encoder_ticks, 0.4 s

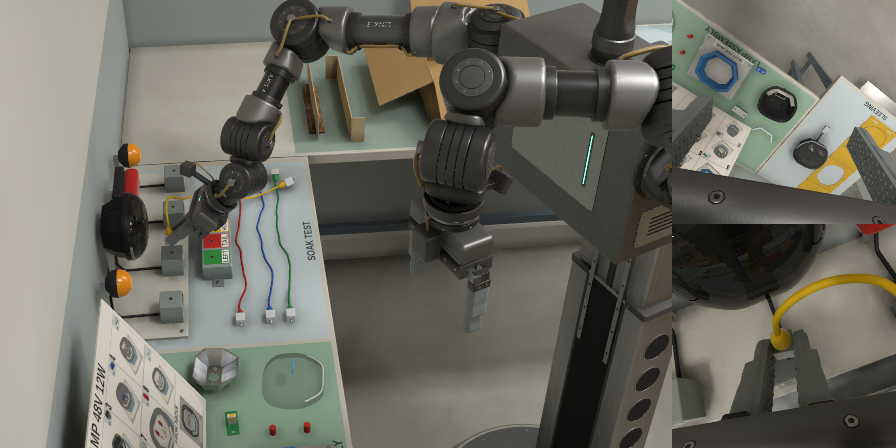R joints 81 52 -123 87 -28 -43 -32, 622 -522 98, 60 -38 -71, -54 -84 0, 17. L joints 144 20 -135 84 -77 51 139, 540 275 538, 0 0 -100, 0 100 0, 110. Torso joints 857. Base. Camera 1126 1038 1397, -38 -68 -62, -87 48 1
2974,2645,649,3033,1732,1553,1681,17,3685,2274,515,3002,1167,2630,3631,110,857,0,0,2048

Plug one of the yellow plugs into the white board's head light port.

2955,2632,647,3014,1752,1554,1678,0,3685,2274,514,3001,1167,2631,3630,110,857,0,0,2048
